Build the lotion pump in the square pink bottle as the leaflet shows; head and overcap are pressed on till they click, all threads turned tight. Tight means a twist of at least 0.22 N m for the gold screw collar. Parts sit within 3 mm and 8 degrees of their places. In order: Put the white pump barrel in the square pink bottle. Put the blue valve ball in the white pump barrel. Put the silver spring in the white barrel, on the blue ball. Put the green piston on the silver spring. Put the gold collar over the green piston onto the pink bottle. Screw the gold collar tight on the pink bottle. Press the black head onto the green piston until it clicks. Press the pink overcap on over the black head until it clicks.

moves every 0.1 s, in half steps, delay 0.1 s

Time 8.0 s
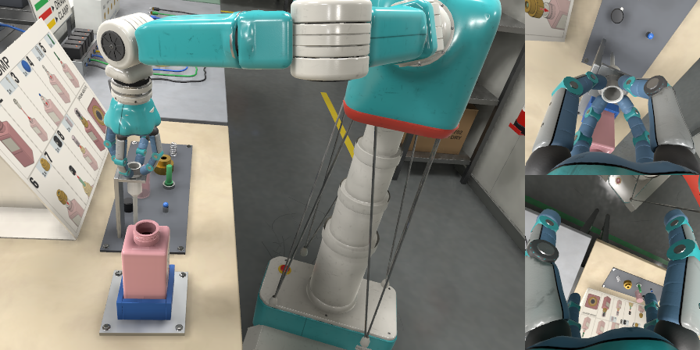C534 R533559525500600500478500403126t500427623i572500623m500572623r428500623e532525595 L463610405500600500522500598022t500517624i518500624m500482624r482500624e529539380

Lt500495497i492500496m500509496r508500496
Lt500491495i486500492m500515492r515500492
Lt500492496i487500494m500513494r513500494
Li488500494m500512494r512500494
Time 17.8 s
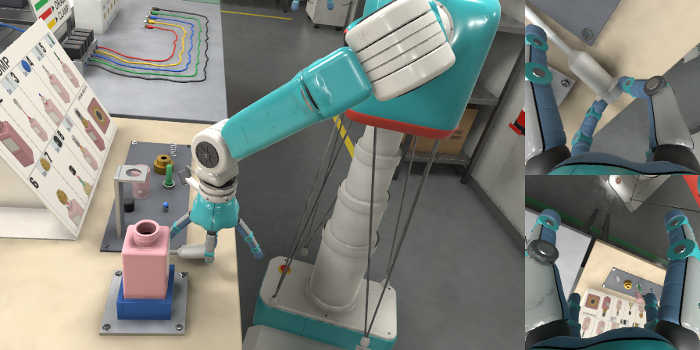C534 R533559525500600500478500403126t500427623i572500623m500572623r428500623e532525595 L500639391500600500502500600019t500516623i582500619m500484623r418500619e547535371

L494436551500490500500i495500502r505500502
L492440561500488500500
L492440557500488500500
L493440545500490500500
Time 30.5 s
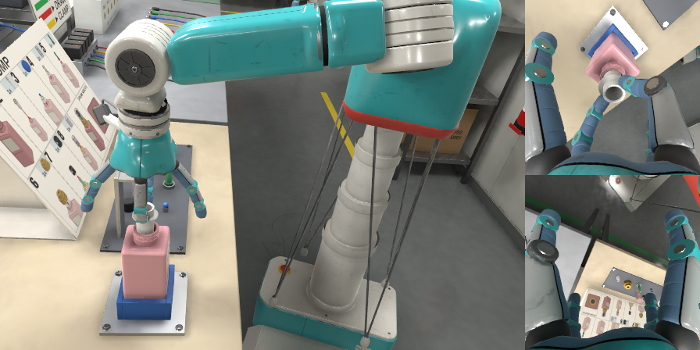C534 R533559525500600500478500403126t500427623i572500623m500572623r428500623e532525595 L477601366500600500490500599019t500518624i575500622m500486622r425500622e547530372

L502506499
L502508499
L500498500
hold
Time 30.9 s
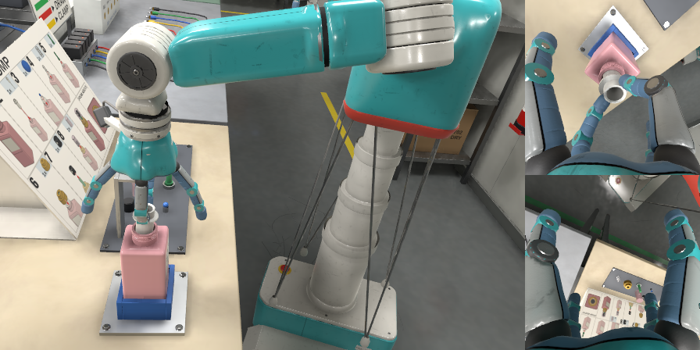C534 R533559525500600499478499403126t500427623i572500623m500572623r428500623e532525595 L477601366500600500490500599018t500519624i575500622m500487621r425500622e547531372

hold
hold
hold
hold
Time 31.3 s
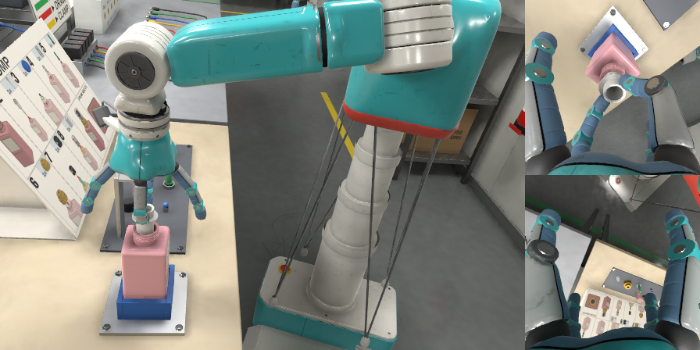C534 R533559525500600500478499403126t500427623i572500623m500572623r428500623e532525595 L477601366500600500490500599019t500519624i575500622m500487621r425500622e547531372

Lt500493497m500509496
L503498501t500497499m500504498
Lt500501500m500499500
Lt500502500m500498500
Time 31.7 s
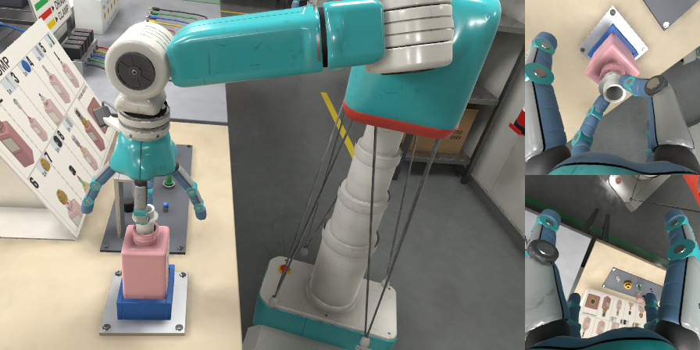C534 R533559525500600500478500403126t500427623i572500623m500572623r428500623e532525595 L477601366500600500490500599019t500519624i575500622m500487621r425500622e547531372

Lt500503500m500497500
Lt500504500m500496500
Li508500496m500494501r492500496
Lt500502499i514500493m500494501r489500494
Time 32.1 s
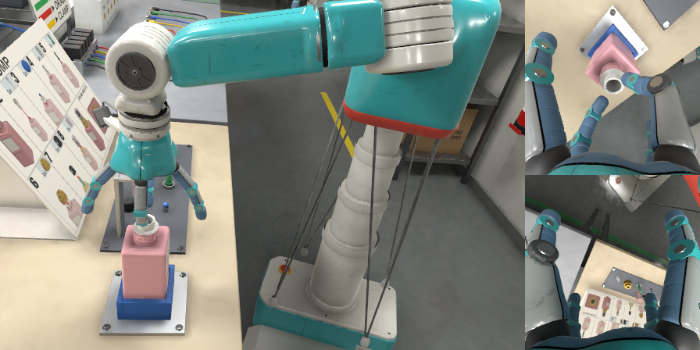C534 R533559525500600500478500403126t500427623i572500623m500572623r428500623e532525595 L477601366500600500490500599027t500523624i575500621m500483621r425500622e547531372

Lm500495501r485500491
Lt500500499i513500491m500496501r489500493
Li507500495r492500494
Li505500495r494500496
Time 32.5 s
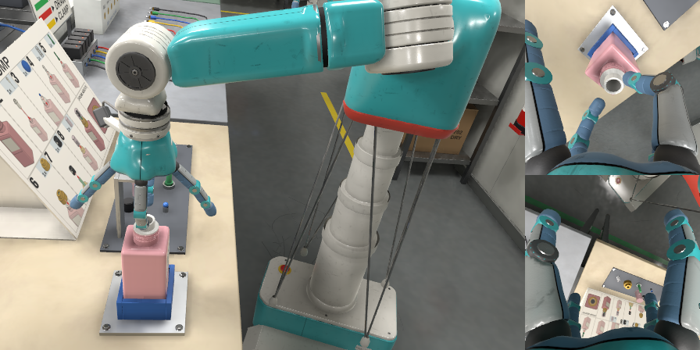C534 R533559525500600500478500403126t500427623i572500623m500572623r428500623e532525595 L477601366500600500490500599033t500524623i590500613m500478623r411500614e547531372

Li504500496r495500497
Li503500497r496500497
hold
hold
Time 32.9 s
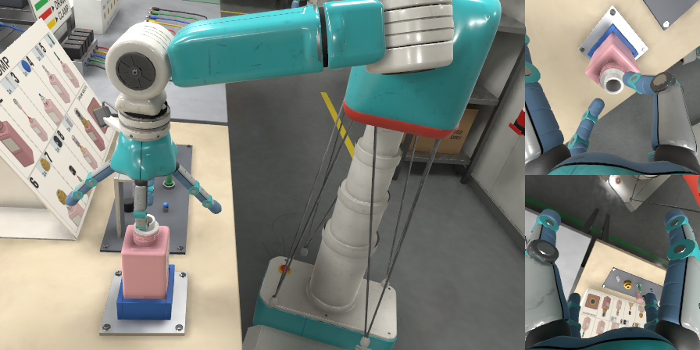C534 R533559525500600500478500403126t500427623i572500623m500572623r428500623e532525595 L477601366500600500490500599034t500524623i595500609m500477623r405500610e547531372

Lt500504502i499500502m500495502r500500499
Lt500517504i493500506m500482504r506500504
Lt500534504i484500511m500465504r514500509
Lt500542499i479500513m500457499r518500510
Li483500510m500465496r514500507
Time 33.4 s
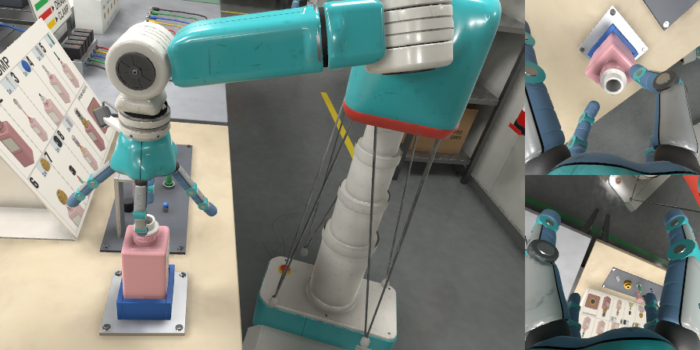C534 R533559525500600500478500403126t500427623i572500623m500572623r428500623e532525595 L477601366500600500490500599064t500539627i590500613m500462627r413500616e547531372

Lt500519495r507500502
Li495500502r501500499
hold
hold
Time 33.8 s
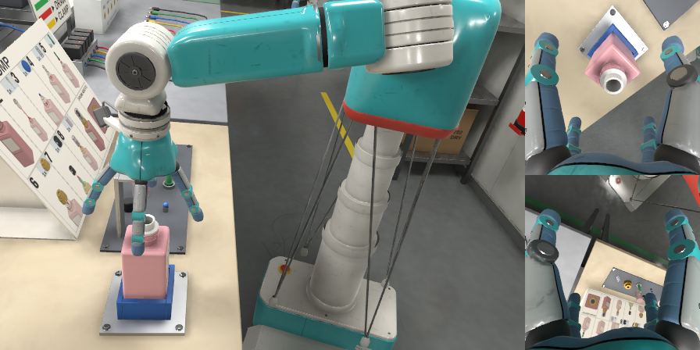C534 R533559525500600500478500403126t500427623i572500623m500572623r428500623e532525595 L477601366500600500490500599126t500572623i573500623m500428623r429500624e547531372

L500480513t500498500i498500500m500501500r500500499
L499466532t500487500i490500500m500510500r509500500
L497472570i488500500m500512500r512500500
L495488605t500489500i489500500m500511500r512500500
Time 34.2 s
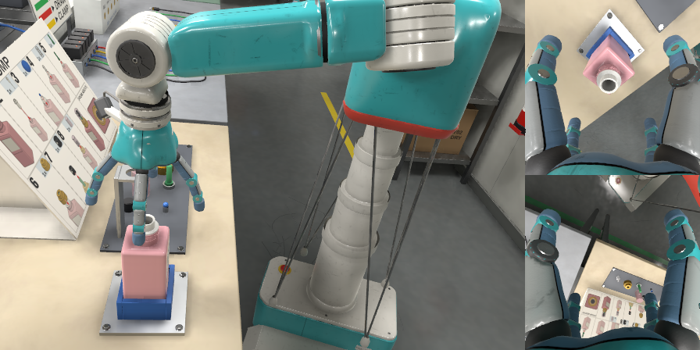C534 R533559525500600500478500403126t500427623i572500623m500572623r428500623e532525595 L477598370500600500490500599126t500569623i570500623m500430624r430500623e548530372

L493506622t500493500i489500500m500510500r511500500
L495518625t500495500i489500500m500511500r511500500
L496528623t500495500i489500500m500511500r511500500
L494540619t500495500i489500500m500511500r511500500
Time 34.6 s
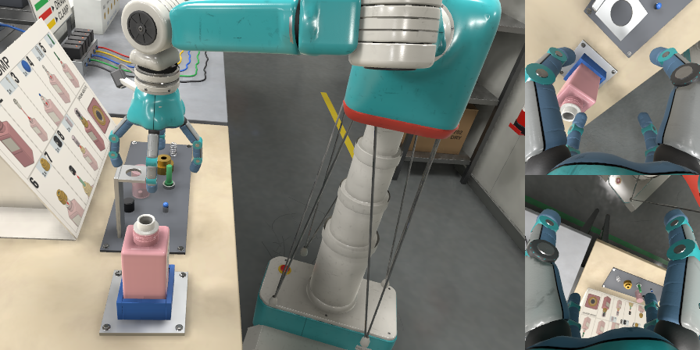C534 R533559525500600500478500403126t500427623i572500623m500572623r428500623e532525595 L475599395500600499490501599099t500557623i555500623m500444624r445500623e543531374

L494558610t500494500i489500500m500511500r511500500
L495574596t500493500i489500500m500511500r511500500e441538530
L499592562502500499500t500492500i488500500m500511500r512500500e453540526
L501600531t500491500i488500500m500512500r512500500e467546518
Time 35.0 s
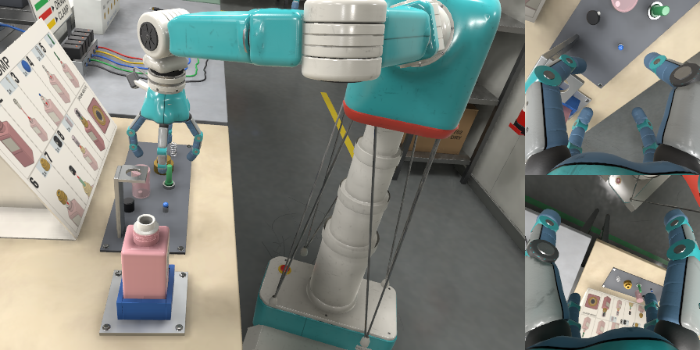C534 R533559525500600500478500403126t500427623i572500623m500572623r428500623e532525595 L474614421500600499490501599077t500549623i541500623m500458624r459500623e528541380

L503584510t500492500i488500500m500513500r512500500e481540510
L503556501t500489500i487500500m500513500r513500500e489526508
L502526499t500488500i487500500m500513500r513500500
Lt500488500i488500500m500512500r512500500
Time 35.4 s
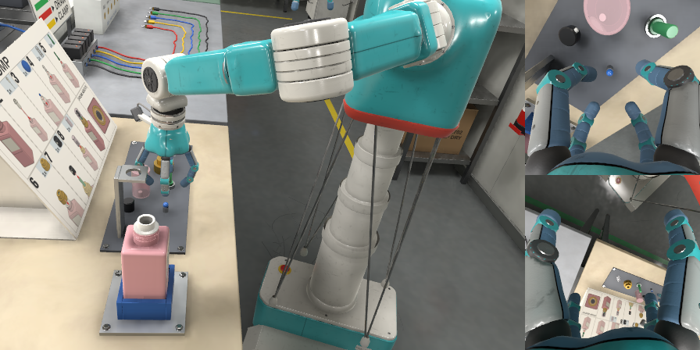C534 R533559525500600500478500403126t500427623i572500623m500572623r428500623e532525595 L474631423501600500490500599052t500538624i528500624m500472624r472500624e525547382

Lt500487499i493500499m500507499r507500499
Lt500487499i495500499m500506499r505500499
Lt500496500i496500499m500504499r504500499
Lt500497499i491500497m500509497r509500497
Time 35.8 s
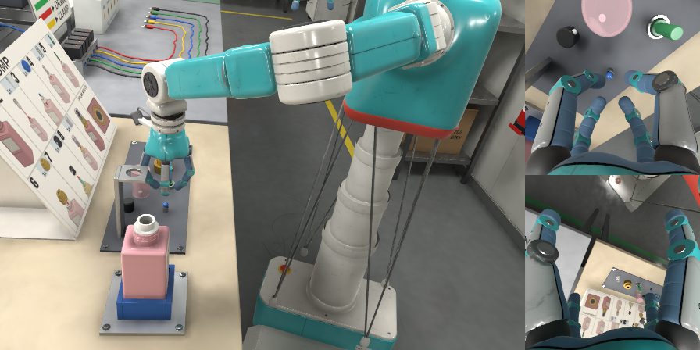C534 R533559525500600500478500403126t500427623i572500623m500572623r428500623e532525595 L474631423500600500490500599030t500524623i519500623m500481623r481500623e525547382

Lt500496500i499500500m500501500r501500500
Lt500496499i497500499m500503499r503500499
L502498499t500498500i503500501m500497501r497500501
L501508497i499500500m500501500r501500500
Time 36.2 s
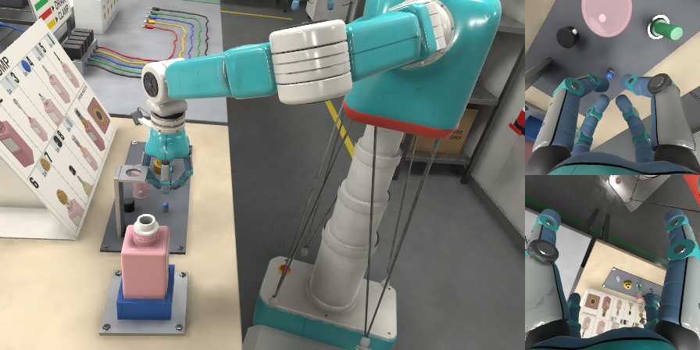C534 R533559525500600500478500403126t500427623i572500623m500572623r428500623e532525595 L474631423500600500490500599021t500519623i515500622m500485622r485500622e525547382

L500522496t500501501i502500501m500497501r497500501
L500536496t500499500i499500500m500501500r501500500
L500542496t500495498i494500497m500506497r506500497
L504536498t500492496i489500494m500511494r511500494
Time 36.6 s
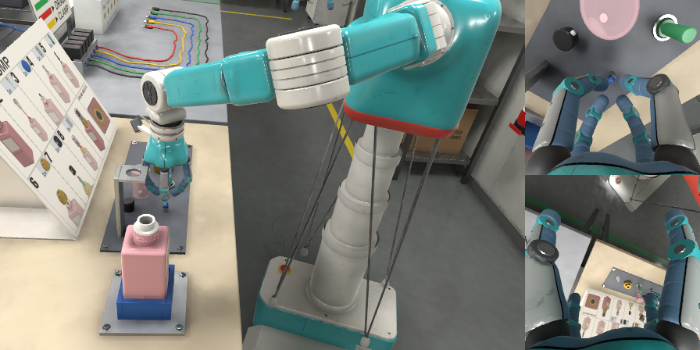C534 R533559525500600500478500403126t500427623i572500623m500572623r428500623e532525595 L473636423500600500490500599022t500519623i515500623m500484623r484500623e524550383

L502524499t500500501i501500501m500500501r499500501
L502512499t500499502i501500503m500499503r499500503
Li508500504m500493504r492500504
Lt500497501
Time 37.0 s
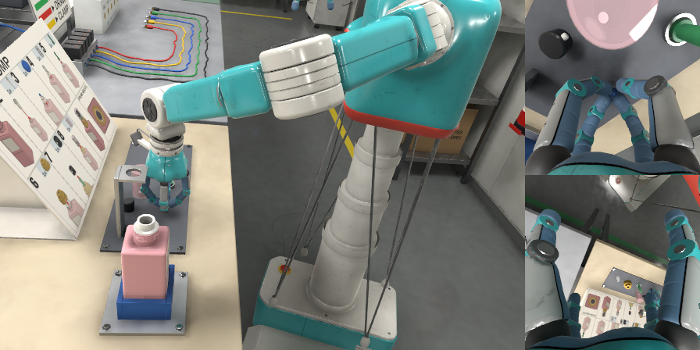C534 R533559525500600500478499403126t500427623i572500623m500572623r428500623e532525595 L473642422500600500490500599014t500516622i512500621m500488622r488500621e523553384

L500498500t500495500
Lt500495500
Lt500495500
Lt500495500
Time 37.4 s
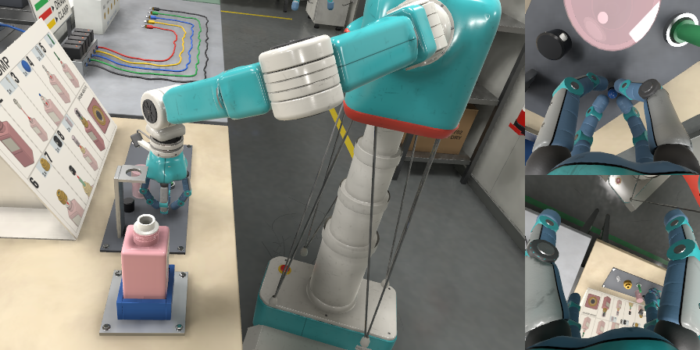C534 R533559525500600500478500403126t500427623i572500623m500572623r428500623e532525595 L473643422500600500490500600014t500511623i516500623m500484623r484500623e523553384

Lt500498498i496500498m500505498r504500498
Lt500495496i491500496m500510496r509500496
Lm500509496
Lt500495497i493500497m500508496r507500497
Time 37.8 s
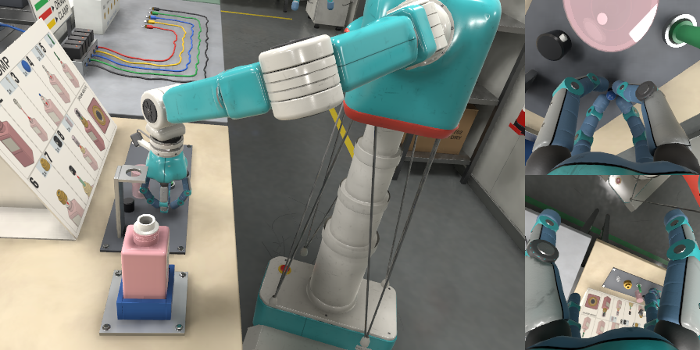C534 R533559525500600500478499403126t500427623i572500623m500572623r428500623e532525595 L473643422500600500490500600009t500509623i514500622m500487622r486500622e523553384

Lt500494497i495500498r505500498
Lt500493497i494500498m500509496r506500498
Li493500497r507500497
Lt500493496m500510495r508500496
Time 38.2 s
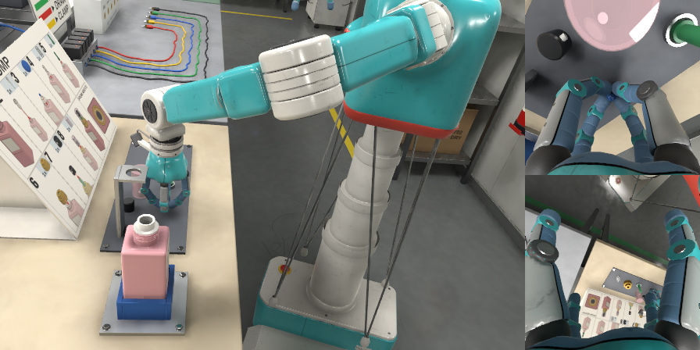C534 R533559525500600500478500403126t500427623i572500623m500572623r428500623e532525595 L473643422500600500490500599007t500508622i510500621m500488622r489500621e523553384

hold
hold
L502482499
L502460499
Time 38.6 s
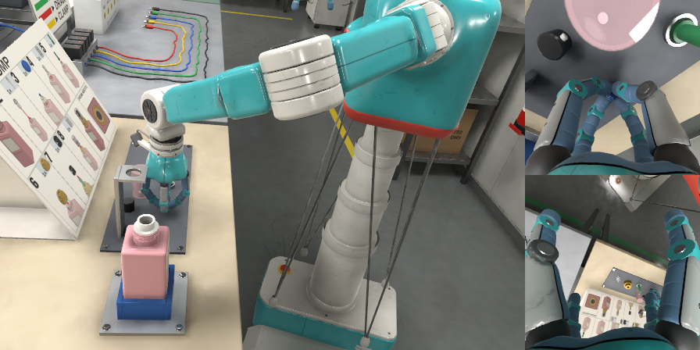C534 R533559525500600500478500403126t500427623i572500623m500572623r428500623e532525595 L473643422500600500490500599006t500508622i510500621m500489622r490500621e523553384

L501432502
L502406499
L502390495i493501496r507501496
L502386483
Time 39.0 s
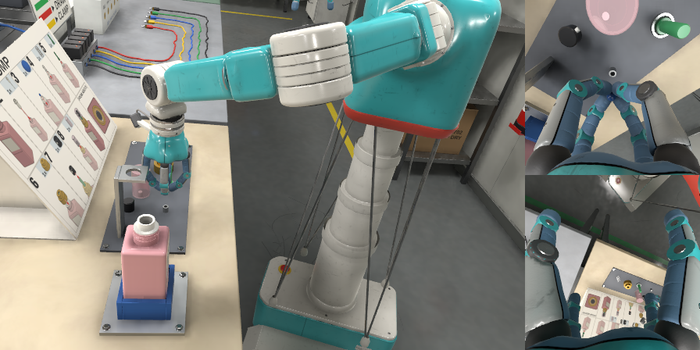C534 R533559525500600500478500403126t500427623i572500623m500572623r428500623e532525595 L473629422500600500490500599006t500508622i510500621m500489622r490500621e526546382

L505398454
L507416425
L508434405
L506450394
